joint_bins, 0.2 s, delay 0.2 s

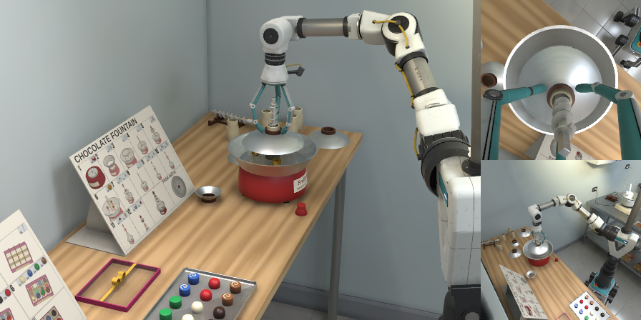R joints -9 126 -7 70 -48 83 78, 491 -598 208, 0 2 -100, 15 99 2, 61, tips 0 -37 199, 32 18 199, -32 18 199. Torso joints 271. Base. Camera 413 1541 1078, 8 -91 -42, -100 -8 0

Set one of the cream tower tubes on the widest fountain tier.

128 135 131 115 134 141 122 89 128 128 128 128 128 128 128 128 128 128 128 128 128
